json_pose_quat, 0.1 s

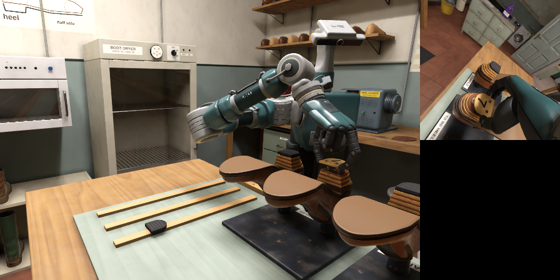R 516 -137 1026, 1 1 -100, 81 59 1, 42, tips 15 18 124, 23 75 125, 6 75 125, -10 43 56, -22 42 51. Base. Camera 1098 -396 1208, -97 -2 -23, -3 100 1
{"arm": {"position": [0.516, -0.137, 1.026], "rotation": [0.003, 0.454, 0.891, 0.006], "gripper": 0.042, "thumb": [0.015, 0.018, 0.124], "index": [0.023, 0.075, 0.125], "middle": [0.006, 0.075, 0.125], "ring": [-0.010, 0.043, 0.056], "little": [-0.022, 0.042, 0.051]}, "base": [0.000, 0.000, 0.000]}

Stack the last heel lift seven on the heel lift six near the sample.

{"arm": {"position": [0.516, -0.130, 1.023], "gripper": 0.027, "thumb": [0.016, 0.028, 0.123], "index": [0.023, 0.070, 0.124], "middle": [0.006, 0.070, 0.124]}}
